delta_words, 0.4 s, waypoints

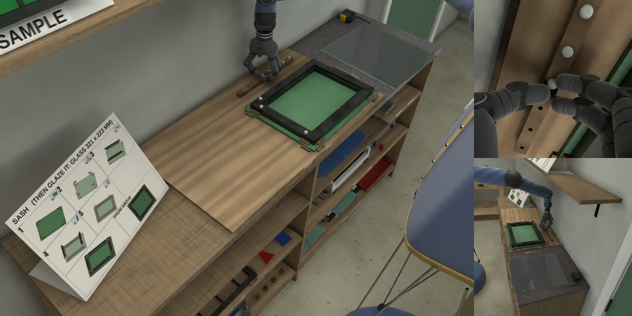R 97 1085 1462, 0 100 0, 92 0 -39, 3, tips 0 -15 159, 15 12 160, -15 9 160. Base. Camera 1124, 0 73 69, 100 0 0

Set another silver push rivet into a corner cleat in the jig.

R right 8 up 40 near 18 cw 2 close 2t500500499i500499500m500499500
